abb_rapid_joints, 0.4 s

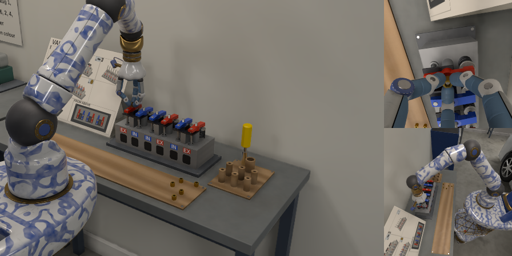R joints 10 40 35 86 -25 61 68, 568 114 146, 0 0 -100, 78 -62 0, 7, tips 0 -12 146, 10 5 146, -10 6 146. Torso joints 554. Base. Camera -567 -798 737, 78 46 -43, 52 -85 4
MoveAbsJ [10.4,40.5,34.6,86.3,-24.6,61.0,68.2], vmax, fine, tool0;
g_MoveTo 7.4;
Set_thumb [0.0,-12.1,145.6];
Set_index [9.7,5.4,146.1];
Set_middle [-10.4,5.6,145.9];
Set_torso [554.4];
Set_base [0.0,0.0,0.0];

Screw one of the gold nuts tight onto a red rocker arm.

MoveAbsJ [2.7,37.6,22.5,86.5,-15.8,59.0,114.1], vmax, fine, tool0;
g_MoveTo 0.0;
Set_thumb [0.0,-3.2,141.4];
Set_index [-4.1,-2.1,138.0];
Set_middle [1.8,-1.7,137.9];
Set_base [0.1,0.0,0.0];
